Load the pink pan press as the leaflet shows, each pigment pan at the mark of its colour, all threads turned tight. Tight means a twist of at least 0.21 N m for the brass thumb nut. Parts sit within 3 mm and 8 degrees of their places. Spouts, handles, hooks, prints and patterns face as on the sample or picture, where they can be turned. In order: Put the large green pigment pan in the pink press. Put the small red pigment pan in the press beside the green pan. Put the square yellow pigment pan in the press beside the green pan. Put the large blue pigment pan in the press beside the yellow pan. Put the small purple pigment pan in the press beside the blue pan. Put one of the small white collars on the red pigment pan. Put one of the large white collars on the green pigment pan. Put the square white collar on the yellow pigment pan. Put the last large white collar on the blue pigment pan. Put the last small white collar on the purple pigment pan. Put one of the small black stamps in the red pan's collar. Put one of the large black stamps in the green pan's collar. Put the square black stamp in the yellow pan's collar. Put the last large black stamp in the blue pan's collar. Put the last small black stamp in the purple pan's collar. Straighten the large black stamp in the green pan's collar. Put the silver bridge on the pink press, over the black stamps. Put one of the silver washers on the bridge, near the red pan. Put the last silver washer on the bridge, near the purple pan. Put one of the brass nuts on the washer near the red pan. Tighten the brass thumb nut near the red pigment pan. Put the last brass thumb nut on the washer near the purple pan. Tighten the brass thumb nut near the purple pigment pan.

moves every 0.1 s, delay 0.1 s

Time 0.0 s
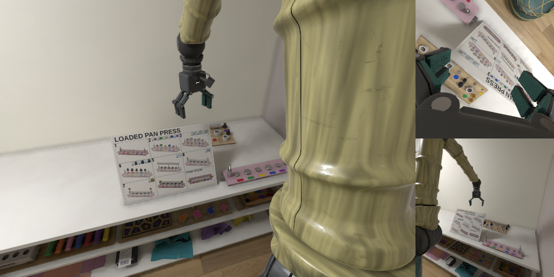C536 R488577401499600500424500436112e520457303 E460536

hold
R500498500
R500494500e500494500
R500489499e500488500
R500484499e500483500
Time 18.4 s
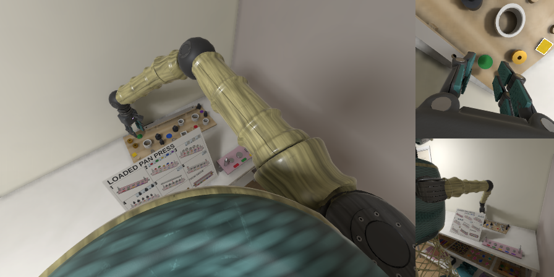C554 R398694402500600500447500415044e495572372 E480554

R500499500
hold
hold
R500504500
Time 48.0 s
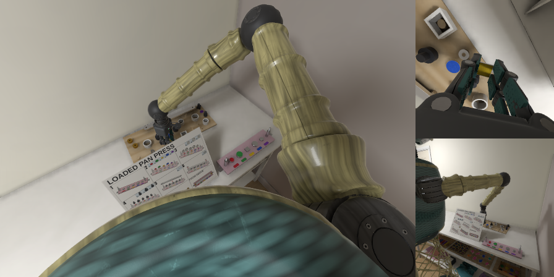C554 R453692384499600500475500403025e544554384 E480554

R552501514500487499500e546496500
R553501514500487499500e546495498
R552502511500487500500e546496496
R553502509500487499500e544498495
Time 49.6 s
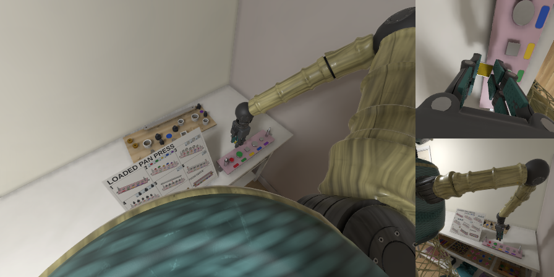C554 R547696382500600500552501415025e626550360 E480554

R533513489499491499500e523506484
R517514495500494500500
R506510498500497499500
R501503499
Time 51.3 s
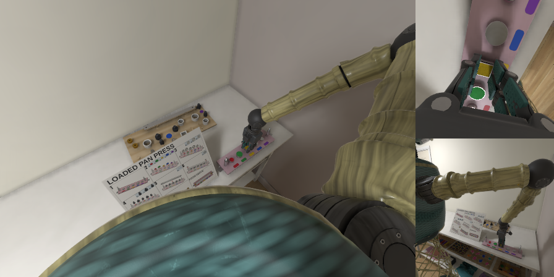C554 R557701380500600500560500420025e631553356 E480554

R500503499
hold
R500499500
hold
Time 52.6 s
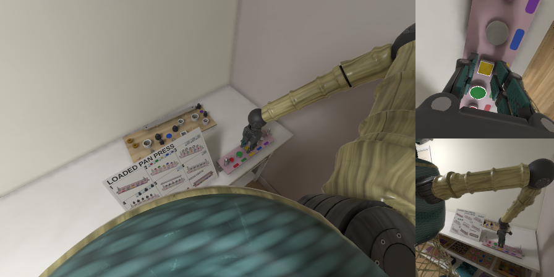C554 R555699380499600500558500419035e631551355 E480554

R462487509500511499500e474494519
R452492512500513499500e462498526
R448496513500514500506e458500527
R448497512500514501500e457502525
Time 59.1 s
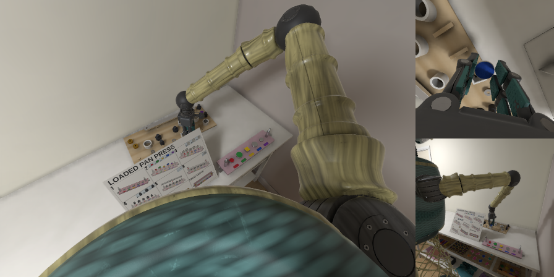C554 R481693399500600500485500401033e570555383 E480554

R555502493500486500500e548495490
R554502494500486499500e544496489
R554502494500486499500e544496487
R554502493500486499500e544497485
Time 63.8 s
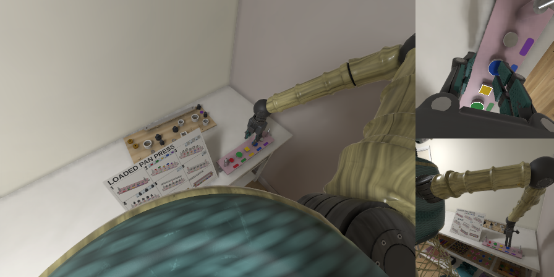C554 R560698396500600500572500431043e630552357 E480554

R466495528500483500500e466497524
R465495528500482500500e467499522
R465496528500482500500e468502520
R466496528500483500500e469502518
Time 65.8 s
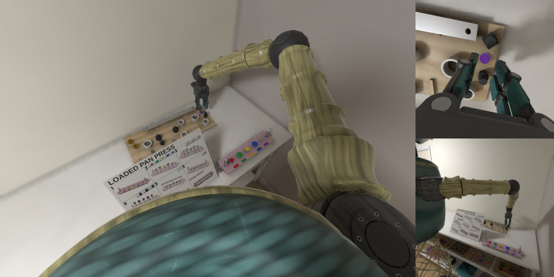C554 R490696454500600499589500546033e564573385 E480554

hold
R500499499
hold
hold
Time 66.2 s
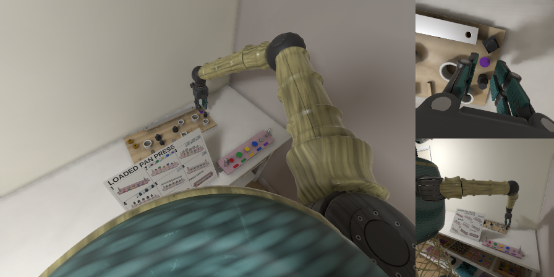C554 R490697454500600500589500546033e563573385 E480554

hold
R501500499
hold
hold
R500500500
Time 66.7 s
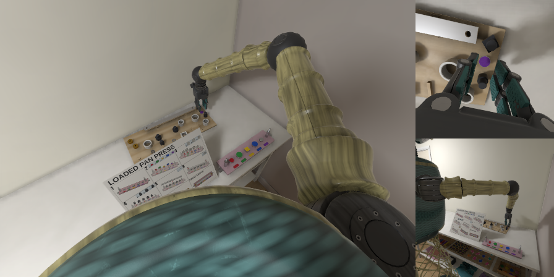C554 R490697454500600500589500546033e563573385 E480554

R500503500
R500508500
R499513500
R499516500
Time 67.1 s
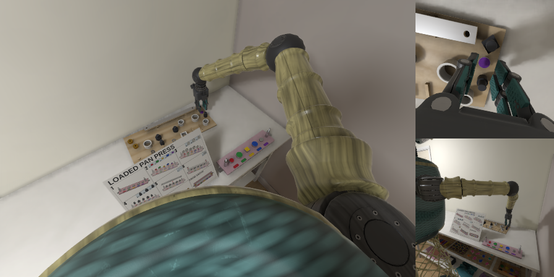C554 R490700454500600500589500546033e562575385 E480554

R500516500e497513500
R500514500e498513500
R500510499
R500506499
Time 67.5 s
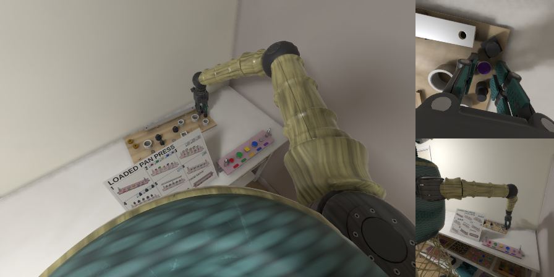C554 R490706454500600500589500546033e561580385 E480554

R499502500
R499500500
hold
R500500500500500500485
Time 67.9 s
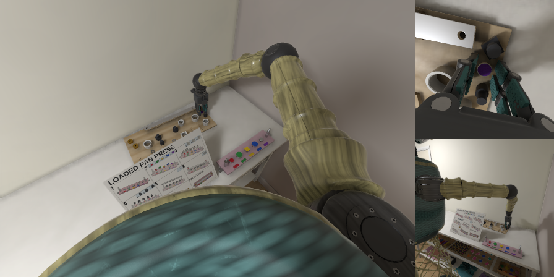C554 R490707454500600500589500546034e561580385 E480554

hold
hold
hold
hold
R500500499500500500493
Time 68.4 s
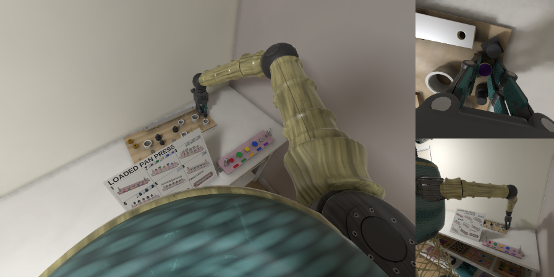C554 R490707454500600500589500546023e561580385 E480554

hold
hold
R499489500
R500478499
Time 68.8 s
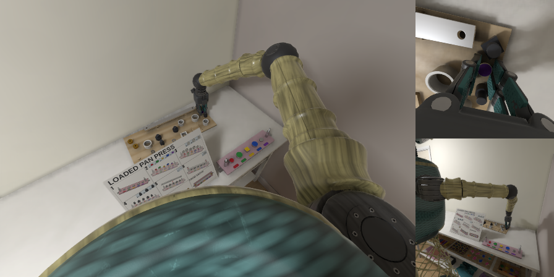C554 R490706454500600500589500546023e561579385 E480554

R503470498500501500500
R507468495500503500500e516478499
R517471488500508500500e527477497
R529479481499513500500e535476494
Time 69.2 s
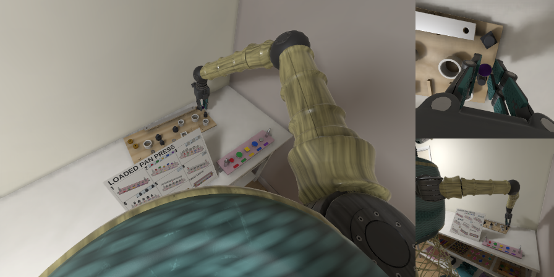C554 R494693452500600501591500541023e569569384 E480554

R537489477499516500500
R539496475499518500500
R539501474500518500500
R539503474500518500500e538488488
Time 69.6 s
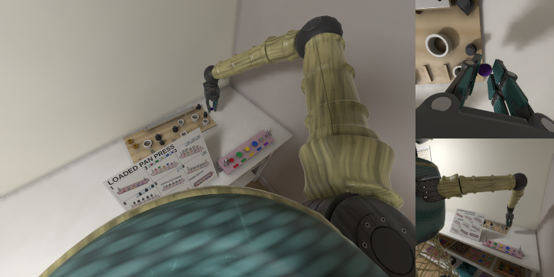C554 R511690441500600501599500516023e585559380 E480554

R540503473499518500500
R541503474499518500500
R540504474499518500500
R539504474500518500500e535493484
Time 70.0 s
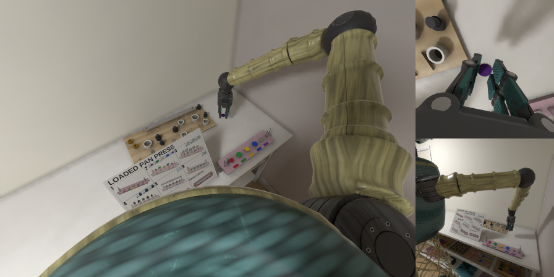C554 R528692430500600500599500488023e601555374 E480554

R539503474500518500500
R539503474499517500500
R539503474499517500500
R539504474500518499500e535499479
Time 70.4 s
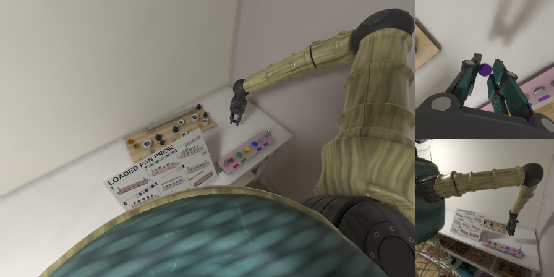C554 R546693419499600500593501462023e616552366 E480554

R538503474500518499500e536501477
R540504474499518500500e536500475
R539504474499517500500e535501474
R538505475500517500500
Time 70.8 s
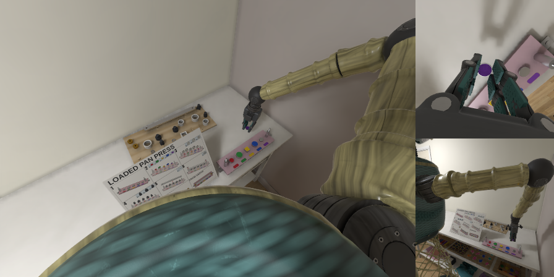C554 R564695408499600500579500438023e632553355 E480554

R538509475500518499500
R535512477500516499500
R525514483500511500500
R514514490499506500500e510510492
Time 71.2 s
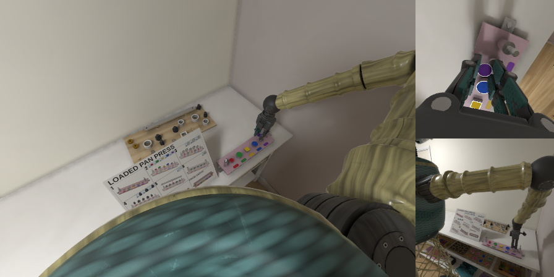C554 R579700398499600500563501422023e644556345 E480554

R506509496499503499500e502506499
hold
hold
hold
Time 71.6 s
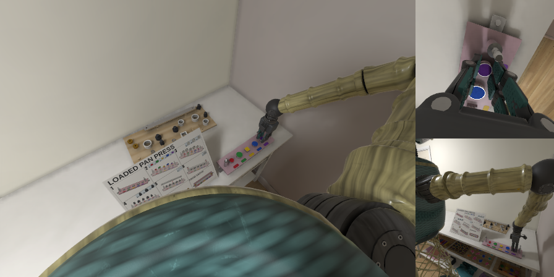C554 R581702397500600499560499420023e645557345 E480554

hold
hold
R498500500
hold
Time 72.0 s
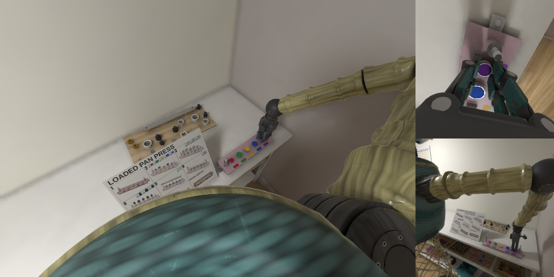C554 R580703397500600499561500420023e645557345 E480554

hold
hold
R499500500
R500502500
R500503500
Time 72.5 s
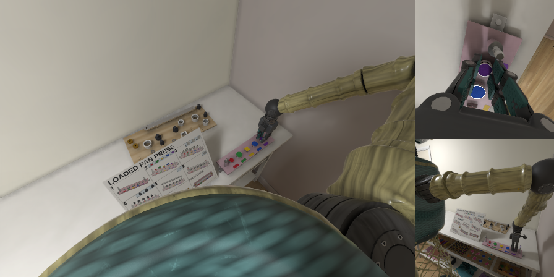C554 R580703397500600500561500420023e644557345 E480554

R499502500
R499501500
hold
R500501499
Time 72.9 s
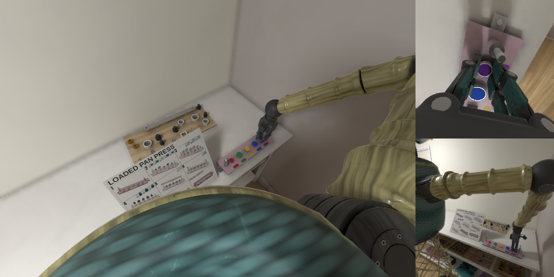C554 R580704397500600500561500420023e644558346 E480554

hold
hold
R500500500
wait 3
R499500499500500500510
hold
R500501499501500500500
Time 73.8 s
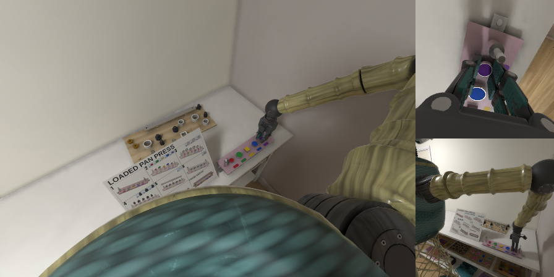C554 R580704397500600499561499420029e644558346 E480554

hold
R498497500
R495489501
R488484504
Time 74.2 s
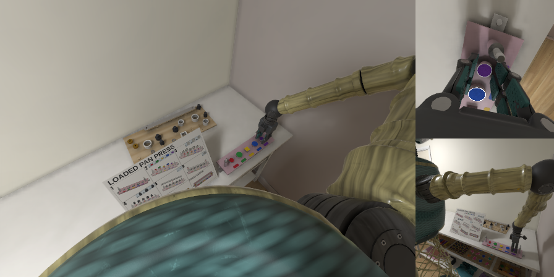C554 R580703397500600500561500420033e644557345 E480554

R475484510
R462487515500499500500e474491523
R455491518e467493528
R452494518500499500513e461495531
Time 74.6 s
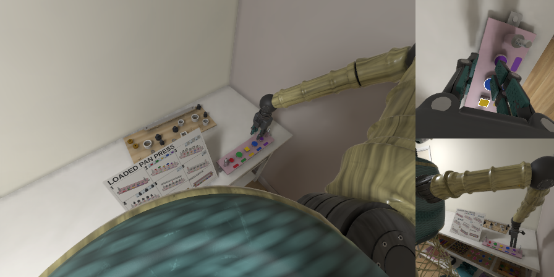C554 R567697402500600500561500421033e634553354 E480554

R452495518e459496530
R453495519500499500500e460497527
R452495519e461498524
R452495518e461499522
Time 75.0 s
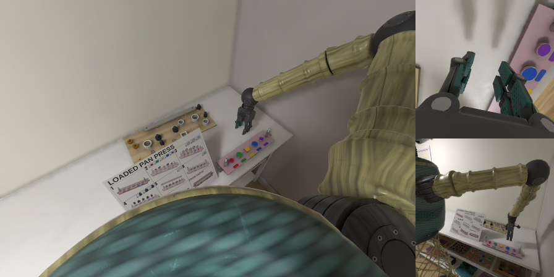C554 R546695411500600500562500422046e615552367 E480554

R452495518e462501520
R452495518500499501500e463502518
R453495519e462504517
R452495520501499500500e460504516
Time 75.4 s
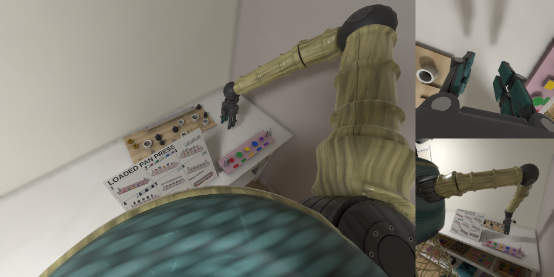C554 R525693419500600499563500422046e598553375 E480554

R452495519501499500500e461504514
R454497518e461507513
R458501517e464509511
R467507513500499500500e469512509
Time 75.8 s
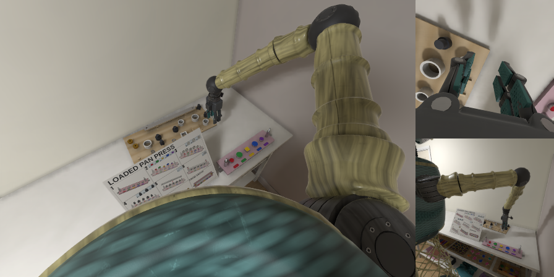C554 R505692427500600500564500423046e581556381 E480554

R480512508e479512506
R492512503e490509503
R499506500e498505501
hold
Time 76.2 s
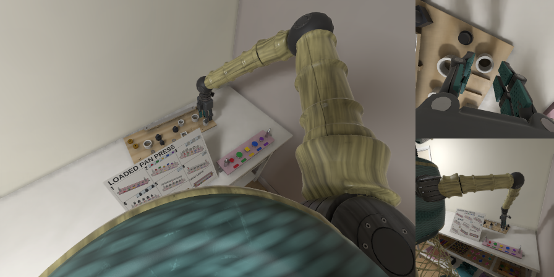C554 R497696430500600499564499423046e575560382 E480554

hold
R499499500
R499502500
R500506500
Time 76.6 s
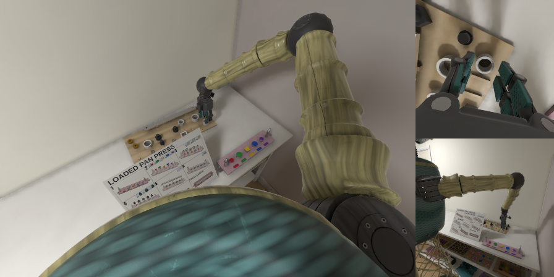C554 R497696430500600500564500423046e575560383 E480554

R500510499
R500513500
R499513500
R499510500
